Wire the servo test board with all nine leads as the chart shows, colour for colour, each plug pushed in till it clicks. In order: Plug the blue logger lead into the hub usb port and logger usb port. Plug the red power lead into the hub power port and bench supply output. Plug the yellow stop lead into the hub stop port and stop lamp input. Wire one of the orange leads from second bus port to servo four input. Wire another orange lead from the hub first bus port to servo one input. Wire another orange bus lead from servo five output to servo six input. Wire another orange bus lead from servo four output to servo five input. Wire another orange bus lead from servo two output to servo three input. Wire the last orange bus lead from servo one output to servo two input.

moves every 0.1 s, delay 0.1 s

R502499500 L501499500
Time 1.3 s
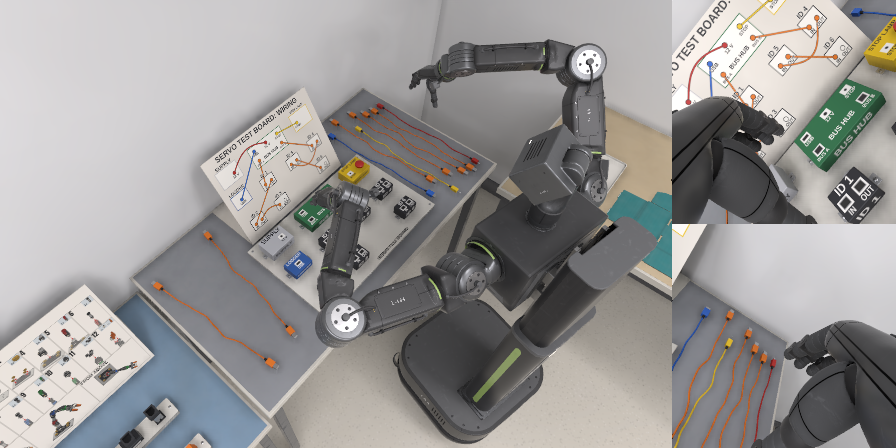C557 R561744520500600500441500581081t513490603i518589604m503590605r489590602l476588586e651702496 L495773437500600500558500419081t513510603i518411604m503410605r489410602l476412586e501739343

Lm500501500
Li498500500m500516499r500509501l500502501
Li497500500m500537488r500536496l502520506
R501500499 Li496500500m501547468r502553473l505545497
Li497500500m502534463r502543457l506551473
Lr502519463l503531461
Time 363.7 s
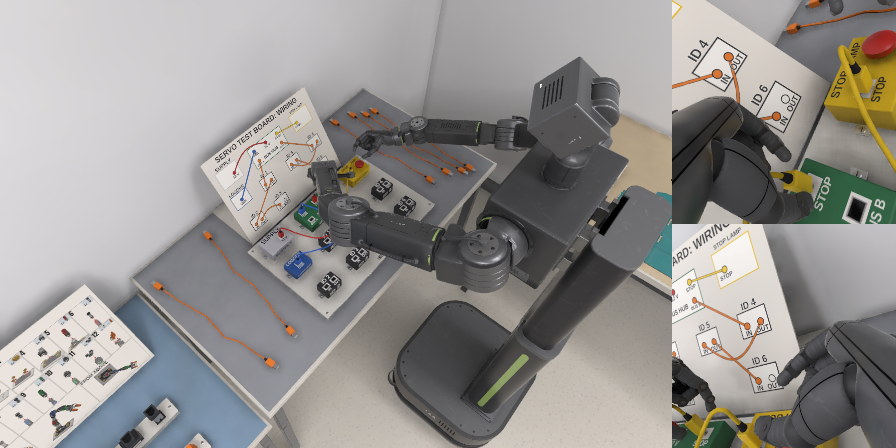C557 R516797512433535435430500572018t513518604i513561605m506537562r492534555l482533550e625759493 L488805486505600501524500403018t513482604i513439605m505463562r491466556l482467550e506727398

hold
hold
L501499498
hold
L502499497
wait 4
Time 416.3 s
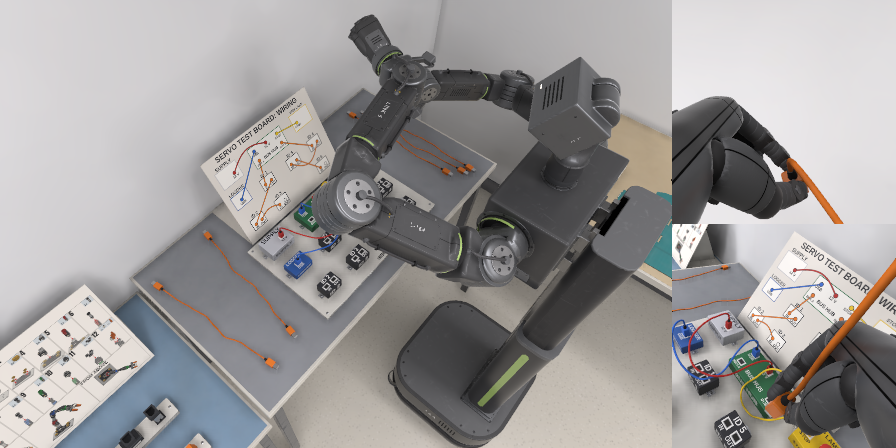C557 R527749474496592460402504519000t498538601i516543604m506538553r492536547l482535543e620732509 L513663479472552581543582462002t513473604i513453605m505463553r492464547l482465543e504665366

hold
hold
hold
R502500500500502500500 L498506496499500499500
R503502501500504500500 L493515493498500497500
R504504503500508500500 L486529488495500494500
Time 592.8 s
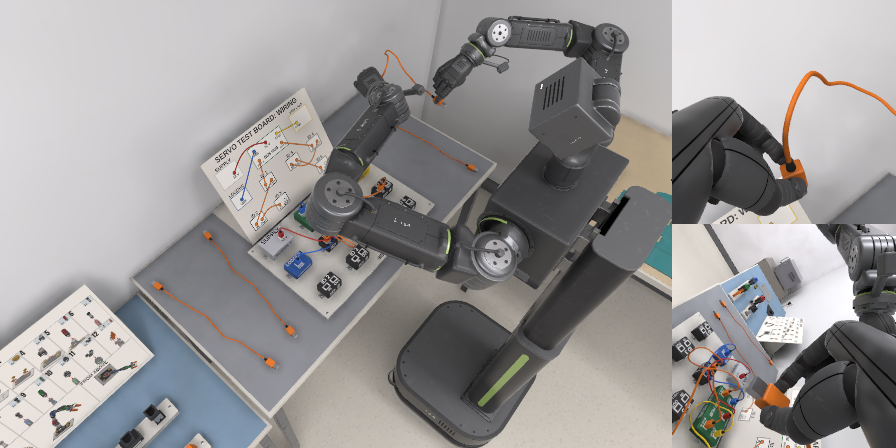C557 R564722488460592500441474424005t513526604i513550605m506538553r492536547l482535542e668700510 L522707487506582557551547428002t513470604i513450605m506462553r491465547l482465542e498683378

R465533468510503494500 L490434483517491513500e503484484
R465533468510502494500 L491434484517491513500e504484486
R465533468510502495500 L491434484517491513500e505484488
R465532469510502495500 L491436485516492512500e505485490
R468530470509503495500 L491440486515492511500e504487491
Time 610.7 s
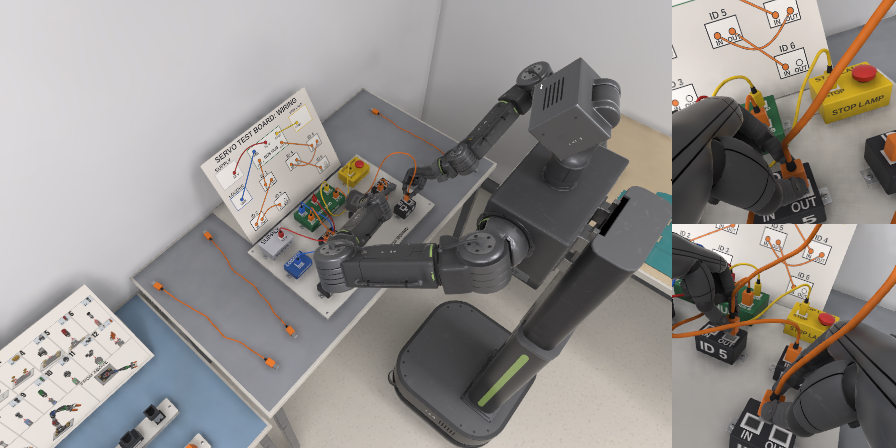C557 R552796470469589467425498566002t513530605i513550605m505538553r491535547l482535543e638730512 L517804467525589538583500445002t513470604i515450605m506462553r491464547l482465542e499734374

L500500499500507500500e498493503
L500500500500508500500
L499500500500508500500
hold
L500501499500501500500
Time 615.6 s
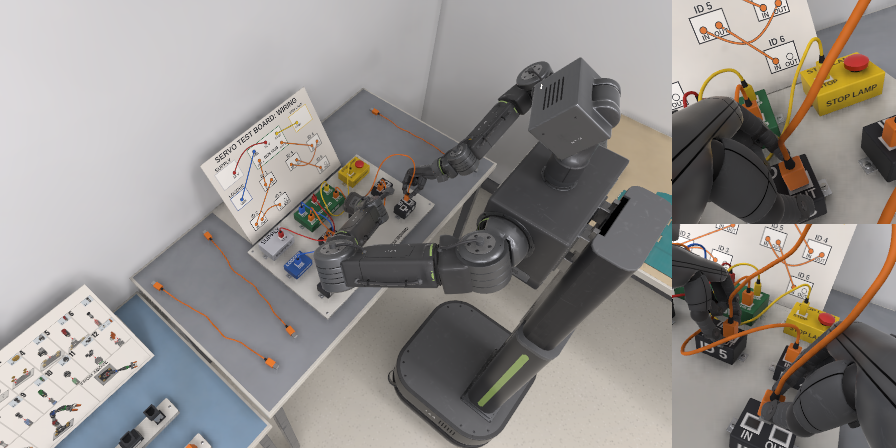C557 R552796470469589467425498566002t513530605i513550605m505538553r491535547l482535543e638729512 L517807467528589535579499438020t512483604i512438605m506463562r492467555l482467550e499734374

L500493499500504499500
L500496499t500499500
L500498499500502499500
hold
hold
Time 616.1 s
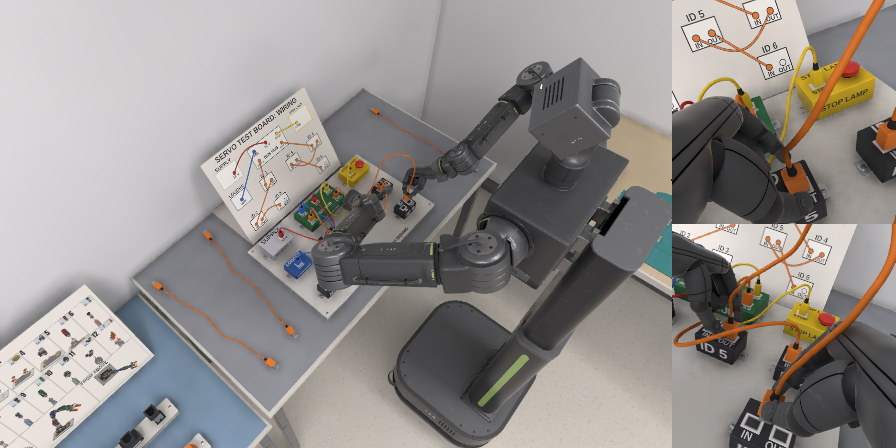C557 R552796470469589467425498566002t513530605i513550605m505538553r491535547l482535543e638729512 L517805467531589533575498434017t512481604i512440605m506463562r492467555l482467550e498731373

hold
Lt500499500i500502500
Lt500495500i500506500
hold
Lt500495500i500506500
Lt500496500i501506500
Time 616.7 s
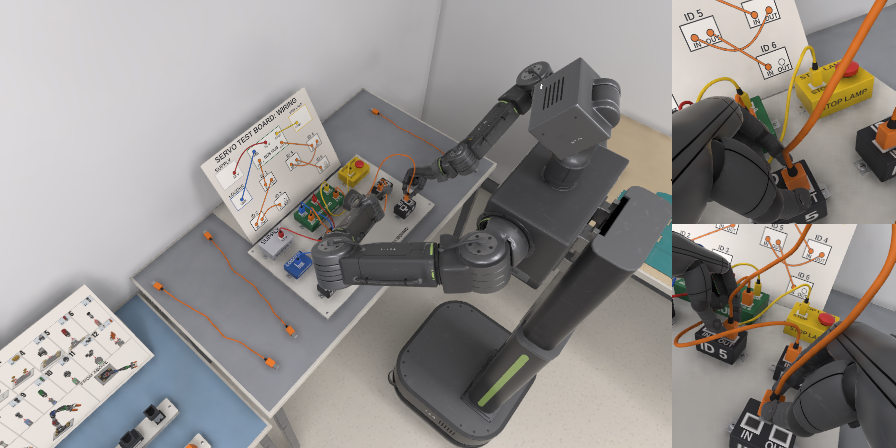C557 R552796470469589467425498566002t513530605i513550605m505538553r491535547l482535543e638729512 L517805467532589533575498434011t513478604i512444606m506463562r492467555l482467550e498731373

Lt500496500i501506500
Lt500496500i501506500
Lt500496500i500501500
Lt500498500i500504499
Lt501490497i502512496m500500499r500499499
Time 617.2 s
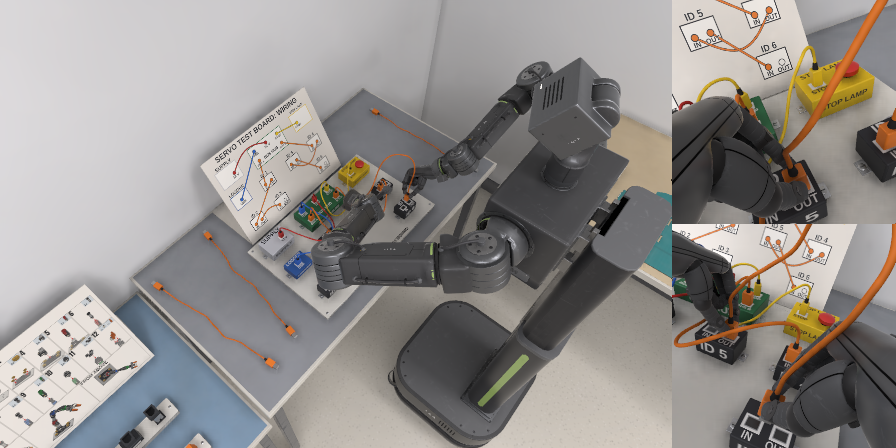C557 R552796470469589467425498566002t513530605i513550605m505538553r491535547l482535543e638729512 L517805467532589533575498434004t513473605i513450606m506463562r492467555l482467550e498731373

Lt501483494i503519493m500500497r500500497l501500498
Lt502480492i504522491
Lm500500497r500500498
L501499499m500500497r500500498l500500498
Lt502480492r500500498
Li504522490m500500497r500500498l500500498
hold
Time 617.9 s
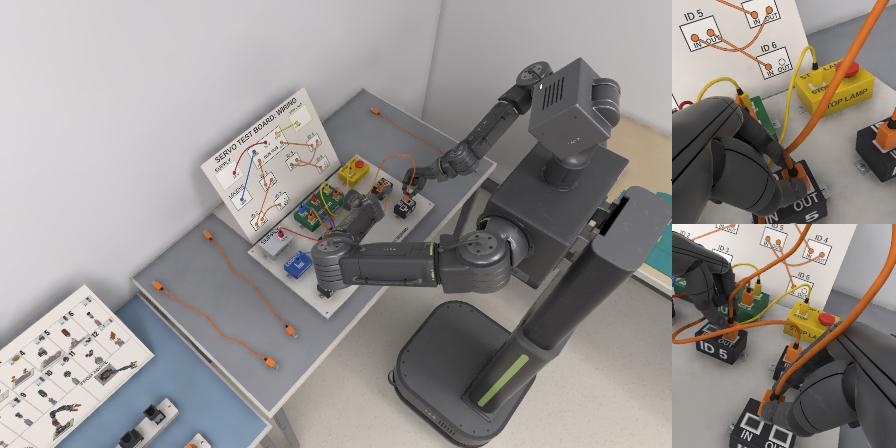C557 R552796470469589467425498566002t513530605i513550605m505538553r491535547l482535543e638729512 L517805467532589533575498434002t513471604i513451606m506463557r492467551l482467546e498731373

Lm500500498r500500498l501499498
Lm500500498r500500498
Lt503475489i505527486r500499498l500499498
L501499500t504467482i507534479m500499498
hold
Lt505466482i508534479r500499499l500499499
hold
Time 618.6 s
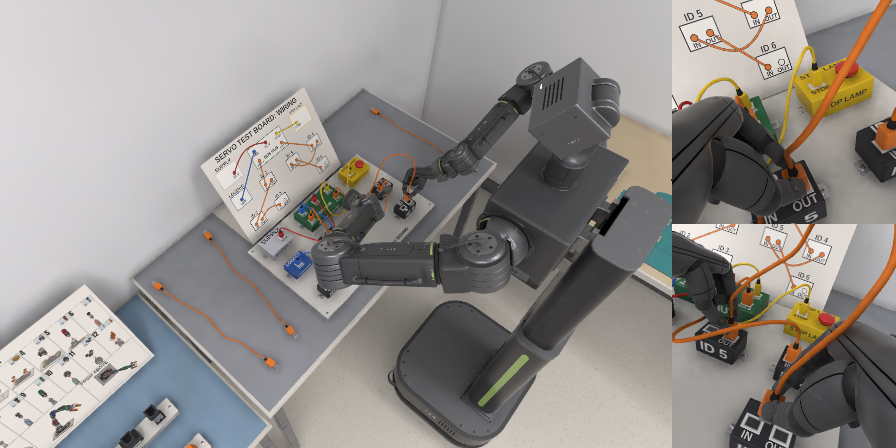C557 R552796470469589467425498566002t513530605i513550605m505538553r491535547l482535543e638729512 L517805467532589533575498434001t512471604i513452606m506462553r492465548l482465543e498731374

L501500499i508535478
L501501499
L501503499t505466481r499499499
L501505499
L501507499
L500508499
L500508499
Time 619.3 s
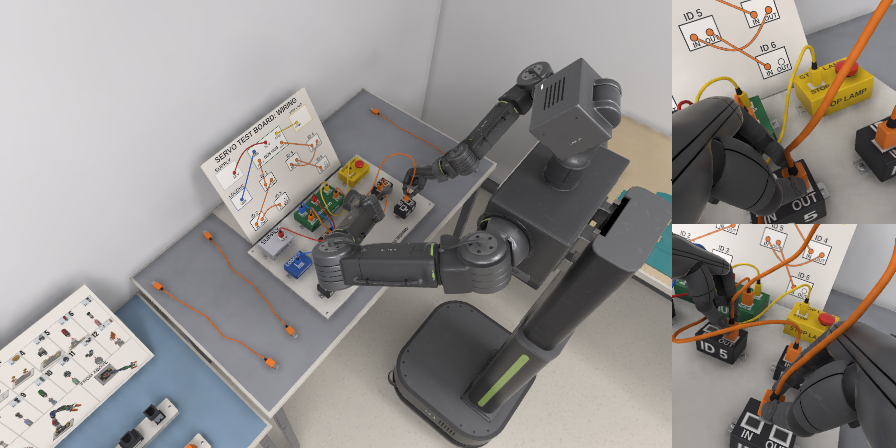C557 R552796469469589467425498566002t513530605i513550605m505538553r491535547l482535543e638729512 L517806467532589534575498434001t513470604i513452606m506462553r491464547l482465543e498732374

L500507499
hold
hold
L500506499
Rt501513495i503485494r500501500 L500504499t503472486i506530483m500501501r500500501l500501501
L500502499t500489495i502511494m500501504r501502503l501502502
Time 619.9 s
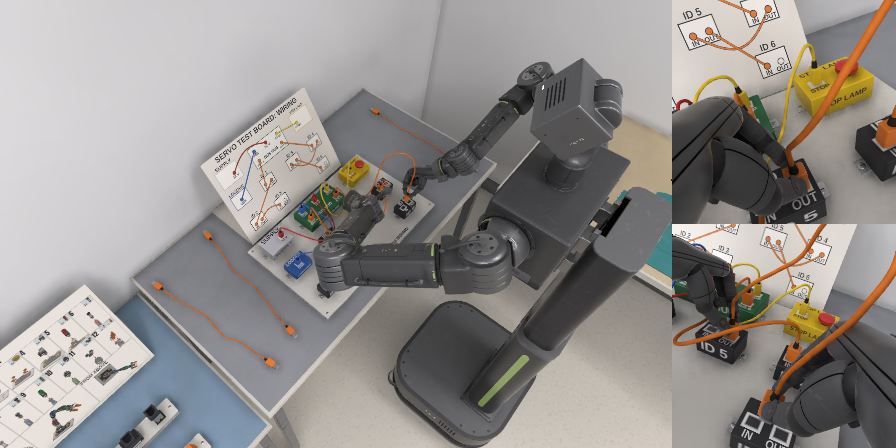C557 R552796469469589467425498566002t513530605i513550605m505538553r491535547l482535543e638730512 L517806467532589534575498434001t514471604i513452606m506462553r491464547l482465543e499732374

L500500498t499506500i499492499m499500505r500501505l501503505
L499497496t499510500i499487500m499501507r500501507l500501504
L497491494t499511500i499486500l500500503
R499499496501501500500 L493481490t499508500i499492500m500501503r500500504l500500501
R497500494502501499500 L491472486t500503500i500498500m500500502l500500501e491476487
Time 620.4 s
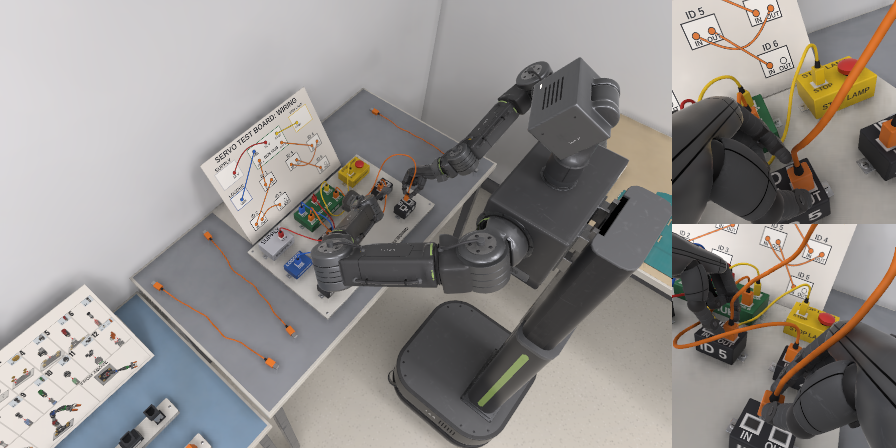C557 R552796470469589467425498566002t512529605i514549605m505538553r492536547l482535543e638730512 L516805466532589533575498434017t513481604i513439605m505464561r492466554l482467548e498731373

R494500493503501499500 L491462481r500500501l500500501
R493501493 L494455477t500499500l500500501
R495500494502500500500 L505453472i500501500l501500501
R498500496 L517455468l501500501
Rt503515495i501487495 L525463469e497480476
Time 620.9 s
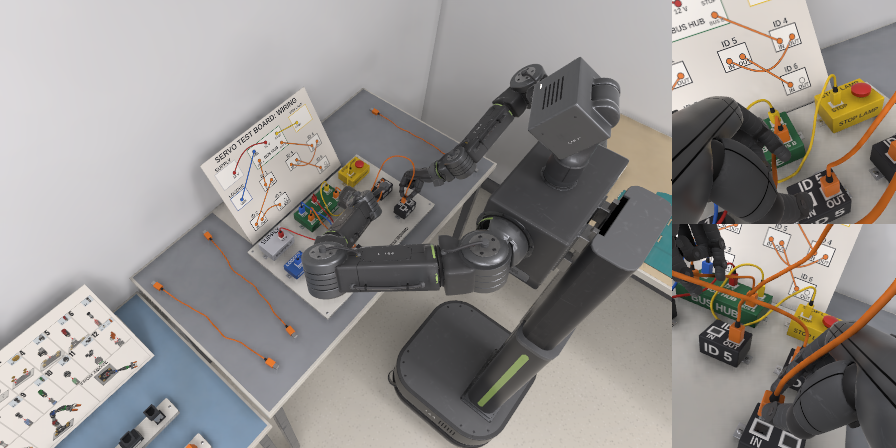C557 R549796467469590470425497567002t512529605i515549605m505538553r492536547l482535543e634731512 L514789458532589534575498434018t513482604i513439605m505464562r492466556l482467549e494721364

L525472474499500500500l500500501
L519483483
L511491491
hold
hold
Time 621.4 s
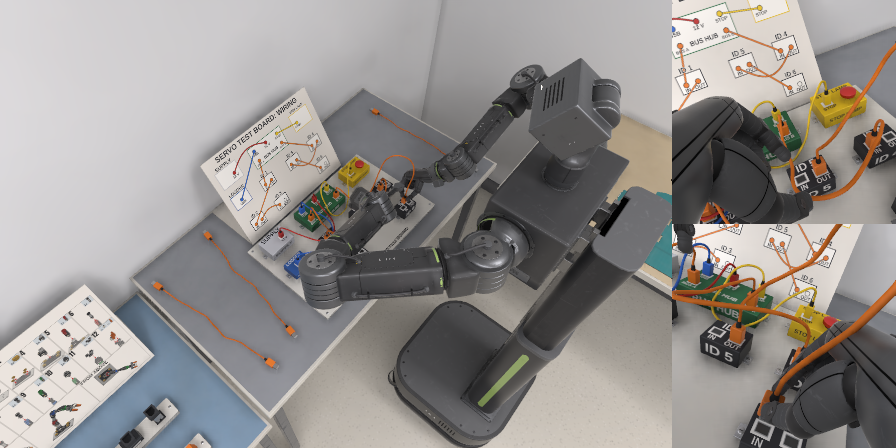C557 R549796467469590470425497567002t513529605i513549605m506538553r492536547l482535543e634731512 L522780450531589533575498434018t513482604i513439605m505464562r492466556l482467550e493715356

hold
hold
hold
L502500499
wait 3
R501502500
R501504500500501499500
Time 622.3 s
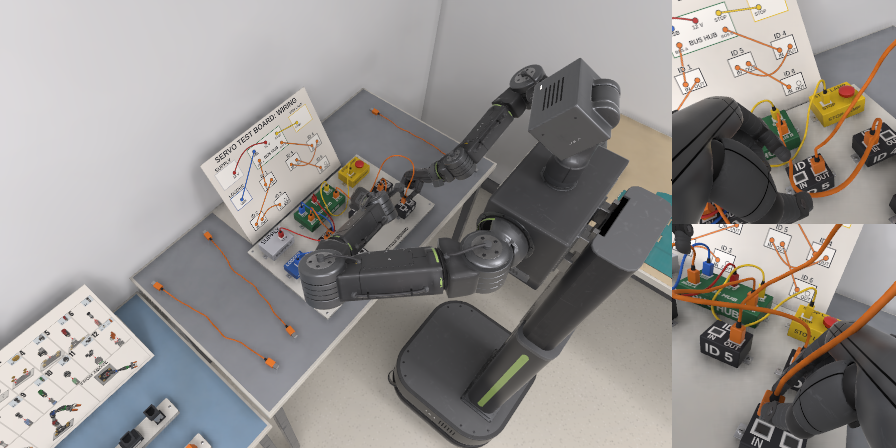C557 R549796467469590470425497567002t513529605i513549605m506538553r492536547l482535543e634731512 L522780449532589533575498434018t513482604i513439605m505464562r492466556l482467550e493715356

R501508500500501498500
R501510500
R501511499501501498500
R501510499
R501508499
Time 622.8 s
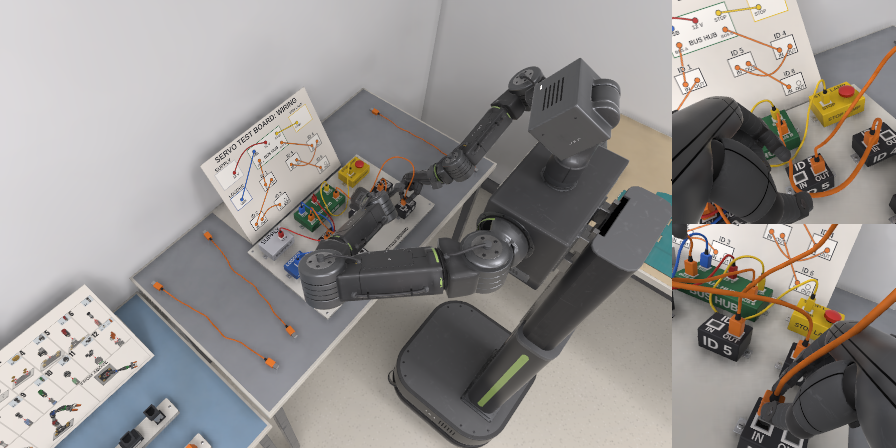C557 R549799467471591470426498567002t513529605i513549605m506538553r492536547l482535543e633733511 L522780449532589533575498434018t513482604i513439605m505464562r492466556l482467550e493715356

R501507500
R501506500
R501505499
R501505499
hold
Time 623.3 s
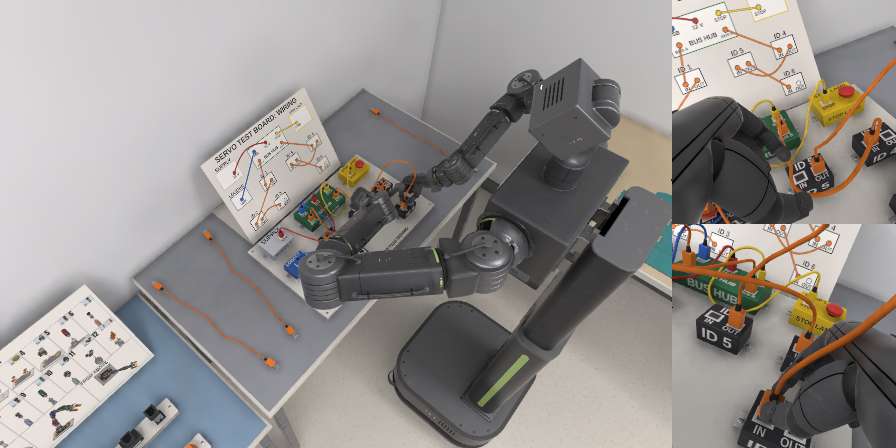C557 R549802467471591471426498568002t514529605i513549605m506538553r492536547l482535543e632735510 L522780449532589533575498434018t513482604i513439605m505464562r492466556l482467550e493715356

hold
hold
hold
hold
Rt501519493i503483493
Rt502529486i505473486m500500501l500499501
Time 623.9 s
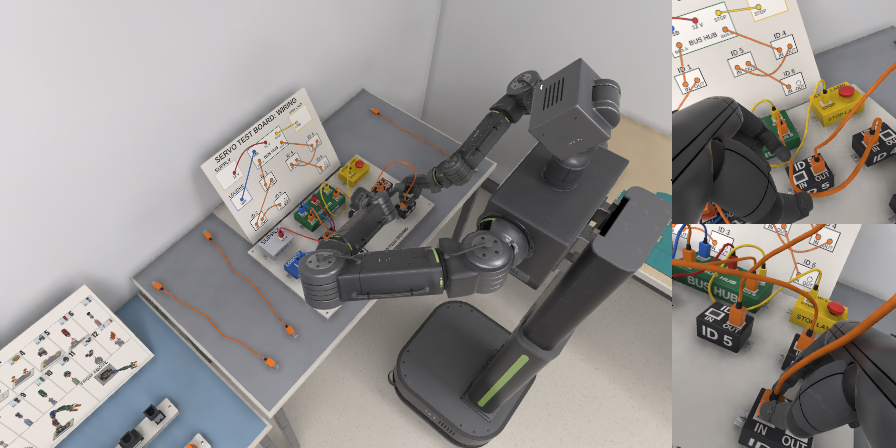C557 R549803467471591471426498568002t514529605i513549605m506538553r492536547l482535543e632735510 L522780449532589533575498434018t513482604i513439605m505464562r492466556l482467550e493715356

R501502500t504534482i507469482
Ri507468481
R501504500m500500499e497499500
R501506500l500501499
R501508500
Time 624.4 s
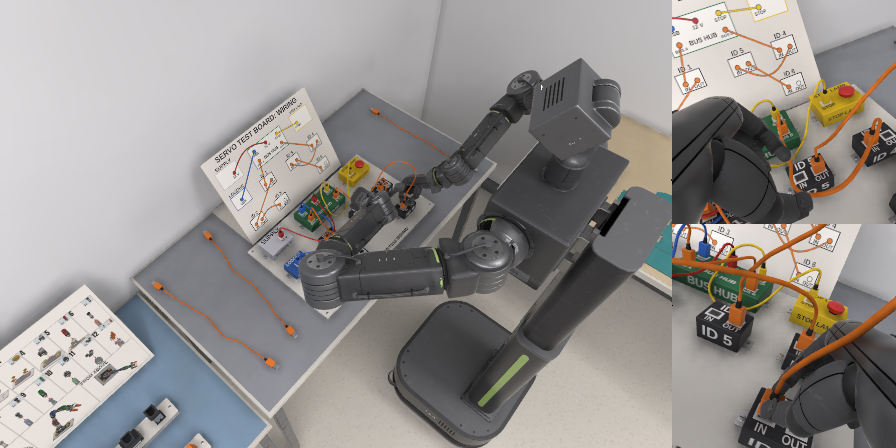C557 R550803467471591471426498568001t514530605i513549605m506538553r492536547l481534543e632735510 L522780449532589533575498434018t513482604i513439605m505464562r492466556l482467550e493715356

R501510500
R501510500
R501510500
hold
hold
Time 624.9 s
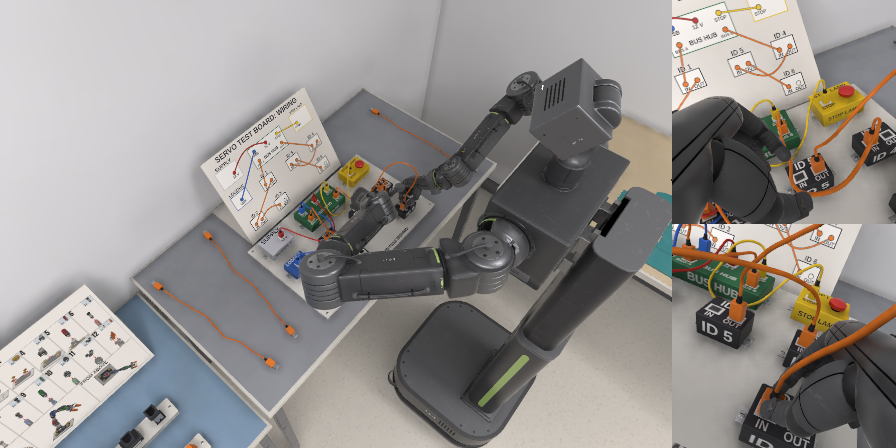C557 R550805468471591471426498567001t515530604i513549605m506538552r492536547l481535542e632735510 L522780449532589533575498434018t513482604i513439605m505464562r492466556l482467550e493715356

hold
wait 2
R501504500t501522491i504480491 L501492503500502500500t500503500i500498500
R501503500t500504499i501496499 L502482506500503500500
R501501500t500499500i500501500 L504465511500506501500
R501499500t500499500i500501500 L505452517500509501500
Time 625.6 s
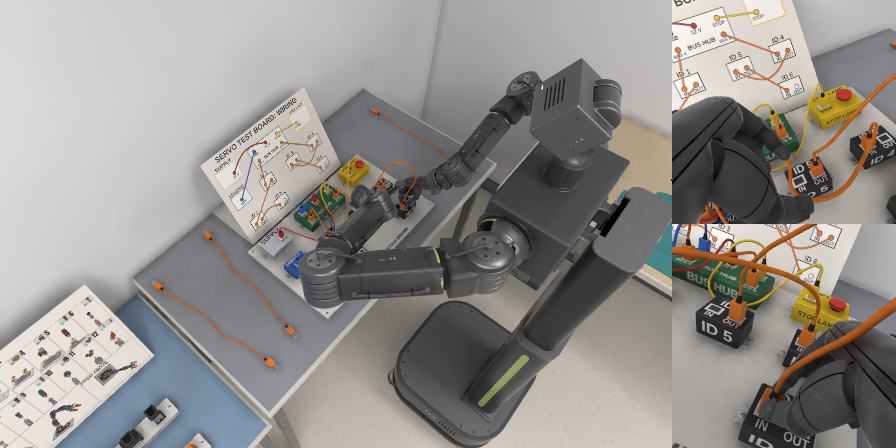C557 R550805468471591471426498568002t515529605i513550605m506538552r492536547l481535542e632735510 L522777450532589532574498433021t512484604i513437605m505464562r492466556l482467550e493714356

R503494501t500499500i500501500 L508447524500511501500e499461517
R505489503t500498500i500502500 L510450532500512501500e500461526
R508481507t499492499i499508499m500499502r500499502l501499502 L514462544500513501500e503468541
R512474511t498489499i499511500m500500504l500499503 L517476556500513501500e507477555
R516466516500499500500t498492499i499508500m500499507r500498505l500499503 L519488565500513501500e511487564
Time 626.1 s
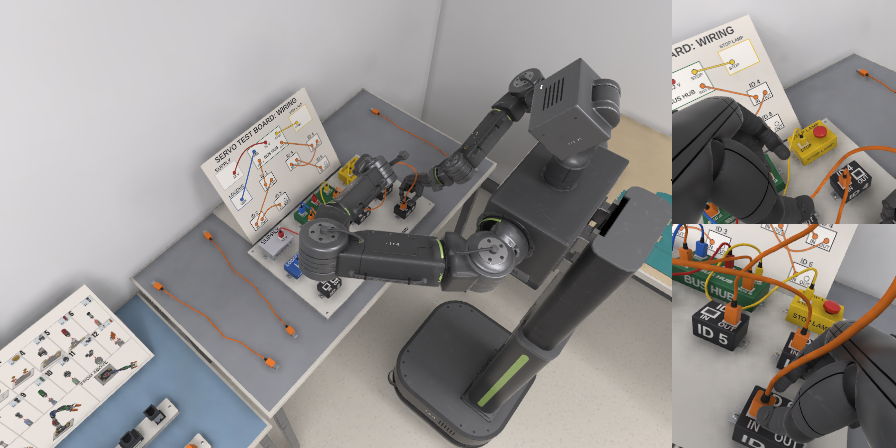C557 R551802469471591471426498568011t514523605i513556605m506537554r492536548l482535544e634734511 L526759462536590527562498422022t512484604i513437605m505464562r492466556l482467550e493701364

R519461519501497500500t499496500i500503500m500499506r500500504l501499505 L521494569501513502500e516491567
R523464522502492500500m500500505r500500503 L522497570501513502500
R527472523504487500500m500500503r500500502l500500502 L522500570501513502500
R530483523506482500500l500500501 L520503569501512501500
R532491524507479501500r500500501 L519507565501512501500
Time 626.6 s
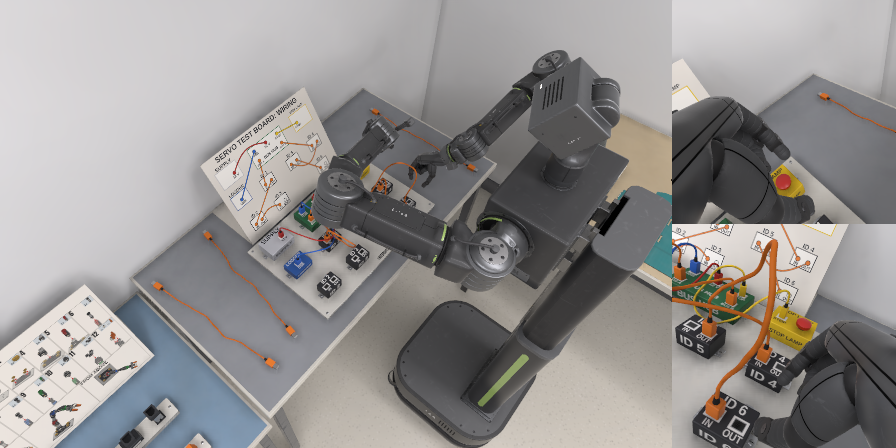C557 R560789478474592471420496560019t513517604i513561605m506537562r492535553l482534549e647722514 L534757490538590519547499412022t512484604i513437605m505464562r492466556l482467550e500696391

R532496524508477501500r500500501 L516509554502510501500e530515549
R533498524508476500500 L512511540502507501500
R533499524509476500500 L507508524502504501500
R532499523509476500500r500499501l500499501e533483490 L503505511
R531499522508477500500 L500502503
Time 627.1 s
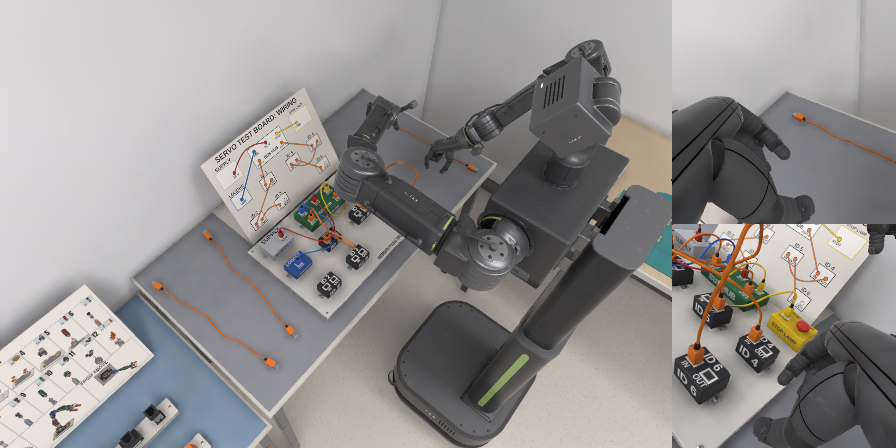C557 R574787488483595475405491531019t513517604i513561605m506537562r492535554l482533549e664712511 L540761509540591515536500407022t512484604i513437605m505464562r492466556l482467550e511701409

R530498522508477501500e520482492 L500501500e503503502
R528498522508479501500e518487493
R526498522508481501500e519496491 L500500499500500500500
R525499520507481501500e521503488
R527498519507479501500e521507487
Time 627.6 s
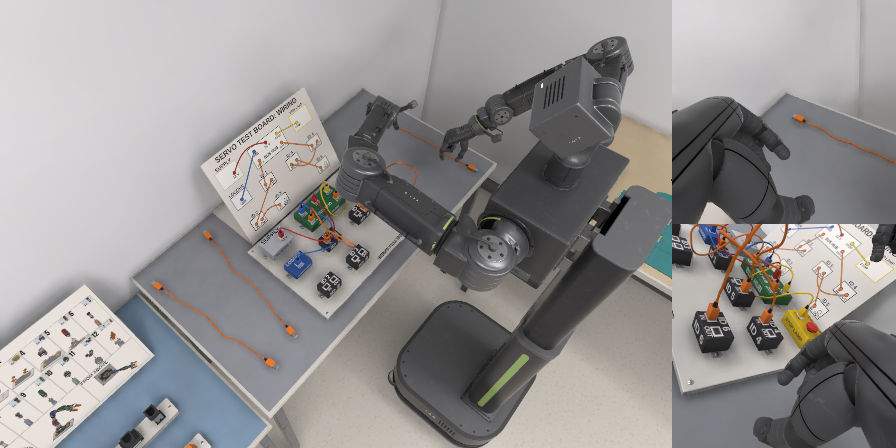C557 R586787498489598481401489501019t513517604i513561605m506537562r492534555l482532550e675707507 L540761510539591515536500407022t512484604i513437605m505464562r492466556l482467550e511702410

R529498520508476501500e518507488
R531498521508475501500e515505489
R532499522508475501500e512504492
R531501521508475500500
R529506520509475500500
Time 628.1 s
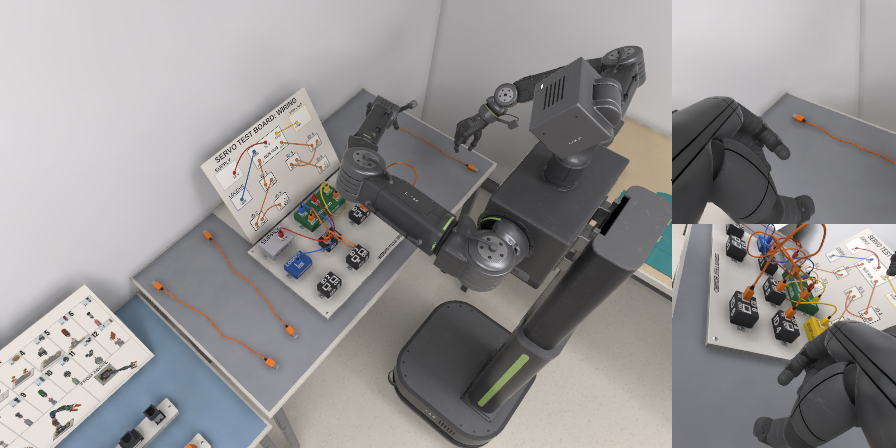C557 R598787507492599489406489469019t513517604i513561605m506537562r492534555l482532550e683709502 L540761510539591515536500407022t512484604i513437605m505464562r492466556l482467550e511702410

R525515517509476500500
R520524514509476500500e485500509
R517531511509476500500
R514534509509476500500
R513533507508478500500
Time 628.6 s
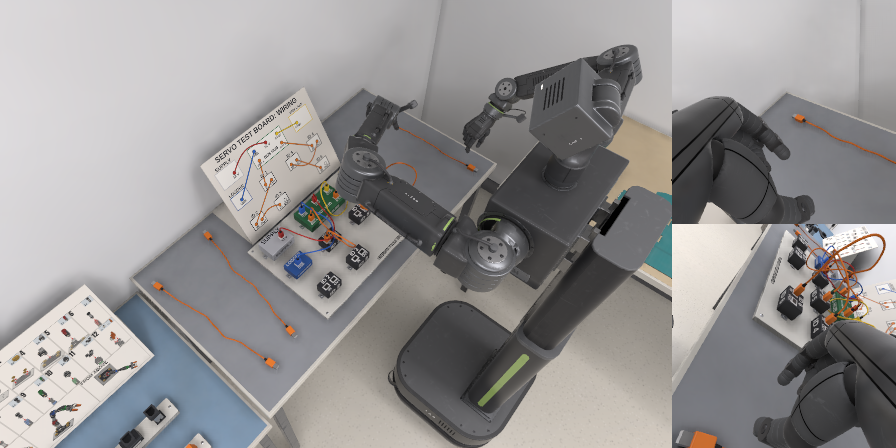C557 R607795514494600499421494438019t513517604i513561605m506537562r492534555l482532550e681710503 L540761510539591515536500407022t512484604i513437605m505464562r492466556l482467550e511702410

R511529506507481500500e483511508 Le500501501
R508521504506486500500
R506513502504491500500
R503506500
hold
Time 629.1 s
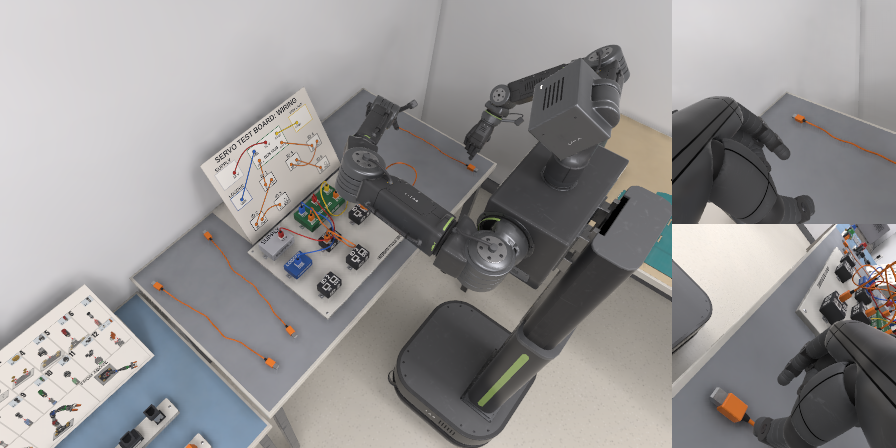C557 R611805517493600505437499422019t513517604i513561605m506537562r492534555l482532550e675713507 L540761510539591515536500407022t512484604i513437605m505464562r492466556l482467550e511702410

hold
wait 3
L500499497
R499498499
hold
hold
